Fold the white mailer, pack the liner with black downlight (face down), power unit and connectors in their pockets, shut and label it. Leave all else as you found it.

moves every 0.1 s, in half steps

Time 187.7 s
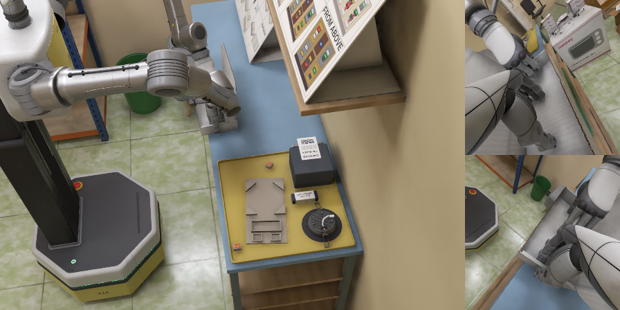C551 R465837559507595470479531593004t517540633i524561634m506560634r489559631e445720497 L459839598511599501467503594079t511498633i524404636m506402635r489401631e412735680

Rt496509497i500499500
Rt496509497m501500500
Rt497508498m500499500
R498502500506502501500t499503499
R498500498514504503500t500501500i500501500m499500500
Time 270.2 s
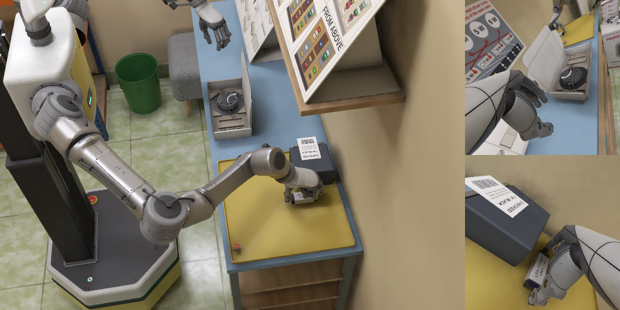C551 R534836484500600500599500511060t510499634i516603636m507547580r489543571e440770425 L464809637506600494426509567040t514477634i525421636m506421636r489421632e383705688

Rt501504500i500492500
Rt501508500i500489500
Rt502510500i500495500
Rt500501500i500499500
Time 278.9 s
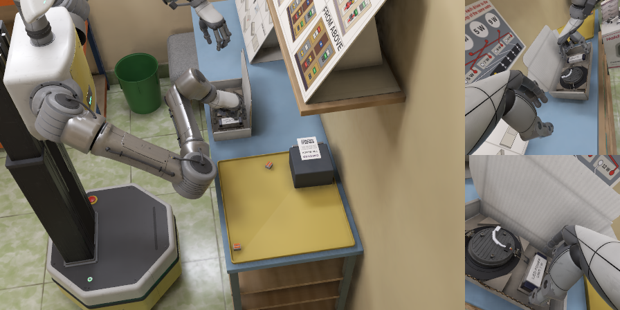C551 R477831565500600505600500510056t510501634i517599636m507547571r489545564e455790471 L464809637506600494426509567040t514477634i525421636m506421636r489421632e383705688

R496440454500482498500t501504500r500498508e507456441
R496456430500472496500t501504500i500497500e494456408
R494472418500468496500t500504500i500497500e480460391
R498484414502466498500t501506500i500494500e467460385
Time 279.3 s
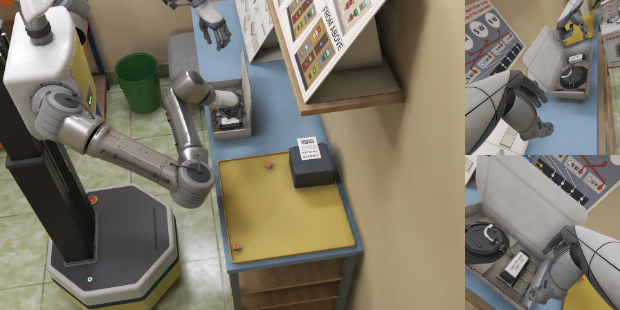C551 R477822553502600505596497527050t511505634i516596636m507547580r489543571e455781455 L464809637506600494426509567040t514477634i525421636m506421636r489421632e383705688

R504490413502464498500t501508500i500492500e457456383
R516494412500462496500t502510500i500490500e449450384
R532496411500458496500t500502500i500498500e446438392
R554498415500454496500t500511499i501489499m500500498r500500498
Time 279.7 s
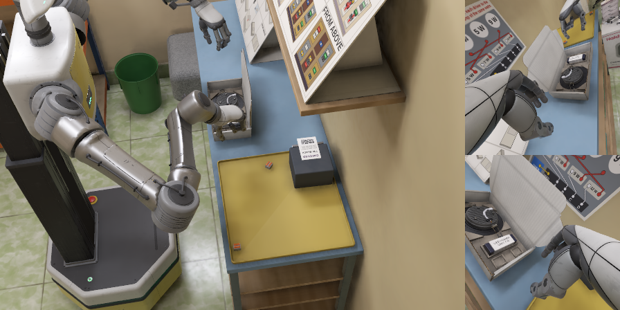C551 R481820536503600505585495552036t513514634i516586636m507547580r489543571e446771431 L464809637506600494426509567040t514477634i525421636m506421636r489421632e383705688

R577502423502454498500t500499500i500498500m500500499r500500499
R590504431502458498500t500502500i500496500m500500501r500500501
R593506439502462496500t500501500i499496500m500500501r500500501
R584504448502466496500t501507500i500494500
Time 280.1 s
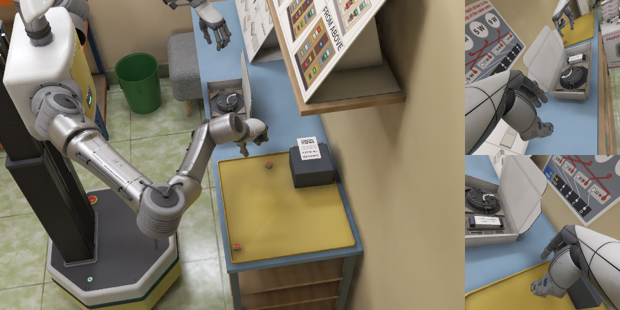C551 R499822522503600506565494576031t513517634i516581636m507547580r489543571e441757422 L464809637506600494426509567040t514477634i525421636m506421636r489421632e383705688

R570502457502472496500t500503500i500497500
R548500472502482496500t501510499i502488498m500500498r500500498
R521498486t500499500i500498500m500500501r499500500
Rt500502500m500500501r500500501
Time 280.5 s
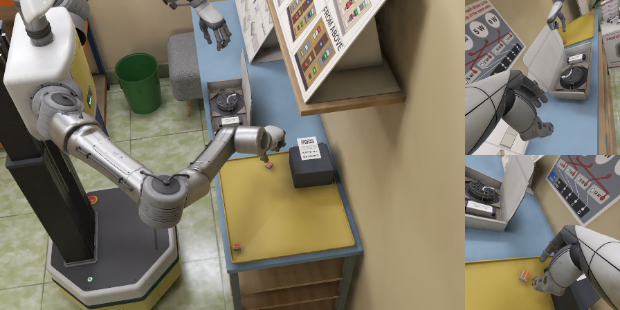C551 R509822516504600507553491584018t514525634i517571635m507547579r489543570e443749423 L464809637506600494426509567040t514477634i525421636m506421636r489421632e383705688

R498498498t500503500i500499500m500500501r500500501e502494502
Rt501515497i501486496m500500497r500500497
Rt500501500i499502500m500501500r501500500
Rm500500501r500500501
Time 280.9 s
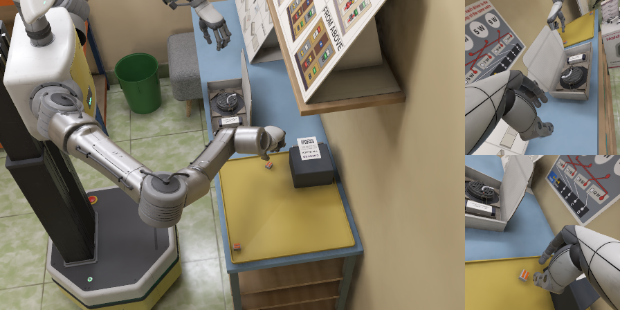C551 R509822516505600507553491584008t516532633i517566633m507547579r489543570e444748423 L464809637506600494426509567040t514477634i525421636m506421636r489421632e383705688

Ri499509502
hold
R496498502
hold
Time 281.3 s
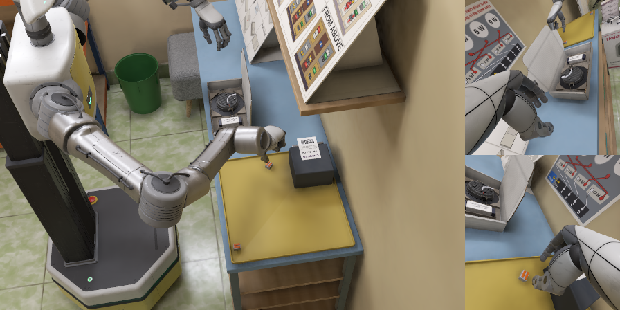C551 R509822516505600507553491584019t514526634i516575635m507547581r489543571e444748423 L464809637506600494426509567040t514477634i525421636m506421636r489421632e383705688

hold
hold
R496518500
R494536503
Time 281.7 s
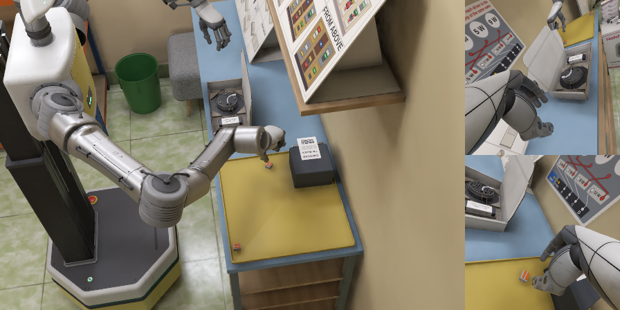C551 R509822516505600507553491584019t514525634i516575635m507547581r489543571e444749423 L464809637506600494426509567040t514477634i525421636m506421636r489421632e383705688

R494552503
R494554503
R494550503
R496536500
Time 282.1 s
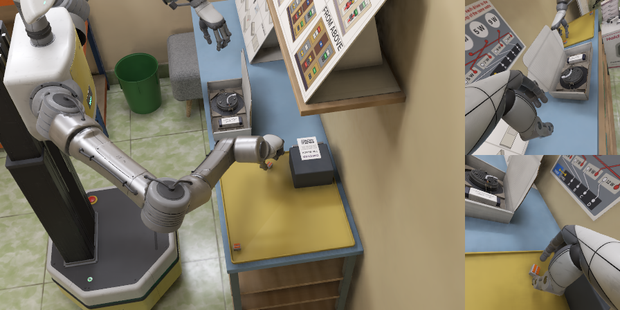C551 R508834517504600507553492584019t514525634i516575635m507547581r489543571e444757425 L464809637506600494426509567040t514477634i525421636m506421636r489421632e383705688

R498520500
hold
hold
Rt500501500i500498500
Rt501505500i500495500
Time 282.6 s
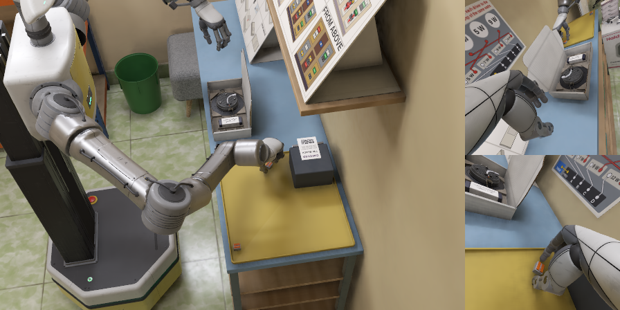C551 R508837517505600507553491584018t515526634i516574636m507547580r489543571e444759425 L464809637506600494426509567040t514477634i525421636m506421636r489421632e383705688

Ri500495500
Ri500495500
Rt500503501i500495500
Ri500495500
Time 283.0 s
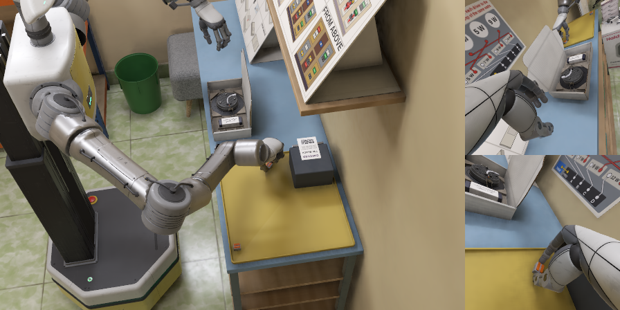C551 R508837517505600507553491584010t515531634i517568636m507547580r489543571e444759425 L464809637506600494426509567040t514477634i525421636m506421636r489421632e383705688

Rt501504500i501494500
Rt501506500i500496500
Rt501505499i501496499m500500499r500500499
Rt501509497i501492497m500500497r500500497
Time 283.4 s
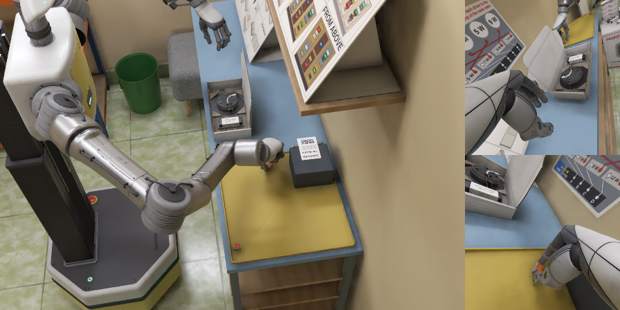C551 R508837517505600507553491584008t516533635i517566636m507547580r489544571e444759425 L464809637506600494426509567040t514477634i525421636m506421636r489421632e383705688

Rt501509497i502490497m500500496
Rt501511497i501489497r500500497
Rt501511498m500500497r500500497
Rt501511498m500500497r500500497
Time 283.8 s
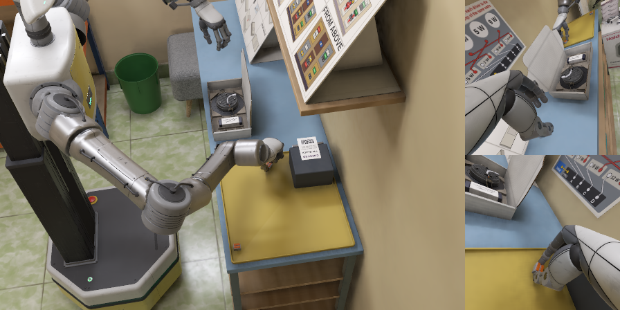C551 R508837517505600507553491584007t516533635i517565636m507547576r489544567e444759425 L464809637506600494426509567040t514477634i525421636m506421636r489421632e383705688

Rt501511497m500500497r500500497
Rt501511497m500500497r500501497
hold
R498492500t501511497m500500497r500501497
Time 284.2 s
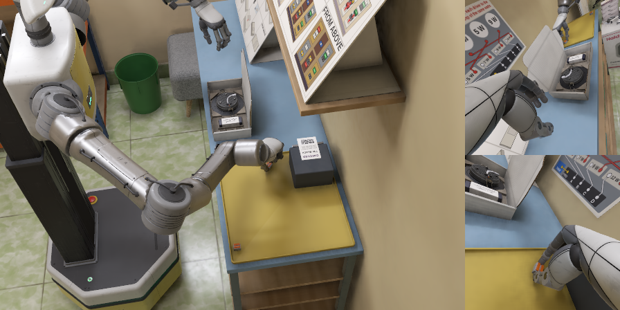C551 R508837517505600507553491584007t516533635i517565636m507547573r489544564e444759425 L464809637506600494426509567040t514477634i525421636m506421636r489421632e383705688

R498484498
R498478498t501511497m500500497r500501498
R498474498
R496472498t501511498m500501498r500502499
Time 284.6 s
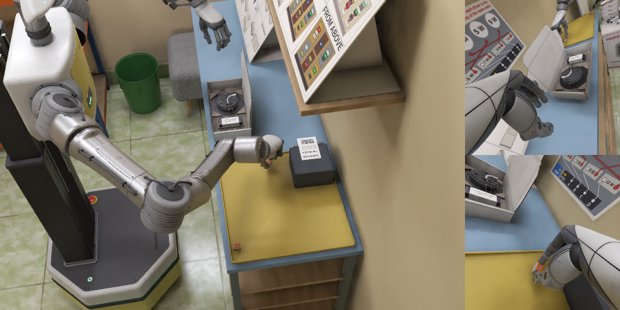C551 R508833517505600507553491584007t516533635i517565636m507547569r489546561e444757424 L464809637506600494426509567040t514477634i525421636m506421636r489421632e383705688

R496474498t501510498m500501498
R498484500t501511497
hold
R498498500
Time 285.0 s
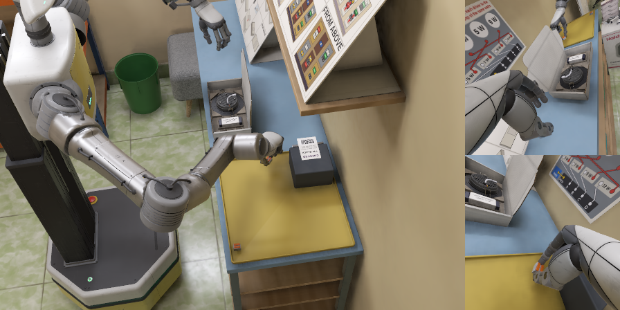C551 R508830517505600507553491584008t516533635i517565636m507548568r489547560e444755424 L464809637506600494426509567040t514477634i525421636m506421636r489421632e383705688

hold
R494496499500502500500
R478490502500514500500
R456484506502528498500t501510497
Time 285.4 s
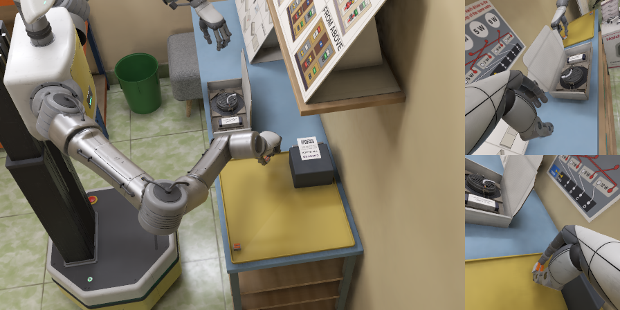C551 R507829517505600507556492582008t516533635i517565636m507548568r489547560e442756423 L464809637506600494426509567040t514477634i525421636m506421636r489421632e383705688

R437476512502542496500t501510497
R427472519503552494500t501511498
R429474535503558494500t501511498
R434478548503562494500t501511498e514580545
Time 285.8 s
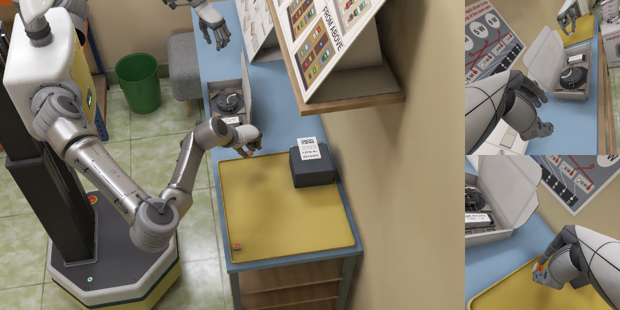C551 R493824520510599506581488558008t516533635i517565636m507548567r489547560e436770420 L464809637506600494426509567040t514477634i525421636m506421636r489421632e383705688

R444484565503562494500t501511497
R451488577501558494500t501511497
R462492588500548496500t501511497
R474494593500538496500t501510497e555560638
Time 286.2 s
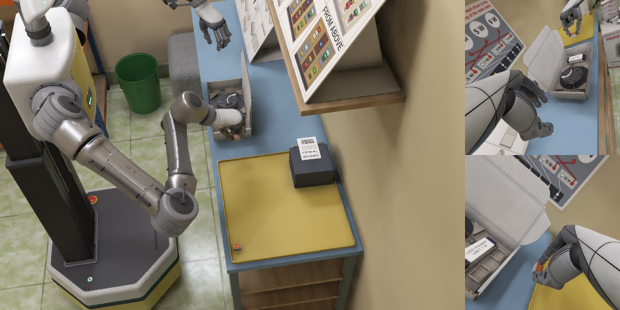C551 R483821537516599504597483517008t516533635i517565636m507548567r489547560e444787439 L464809637506600494426509567040t514477634i525421636m506421636r489421632e383705687

R489500595500522498500t501510497e548536628
R500506592498510498500t501510497e538522611
R509526575t501510497
R511540551t501510497
